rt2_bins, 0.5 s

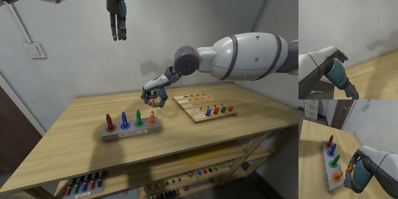R 628 -227 975, -1 0 -100, 81 59 0, 7, tips 24 37 133, 27 73 135, 9 56 78. L 819 -144 1276, 0 0 -100, -100 0 0, 119, tips 22 14 152, 30 -130 154, 6 -130 154. Base. Camera 257 -37 1262, 78 -35 -52, -41 -91 0

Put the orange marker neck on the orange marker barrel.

0 122 134 121 128 128 128 255 128 128 128 128 128 128 128 128 128 128 128 128 128 128 128 0 128 128 128 128 128 128 128 128 128 128 128 128
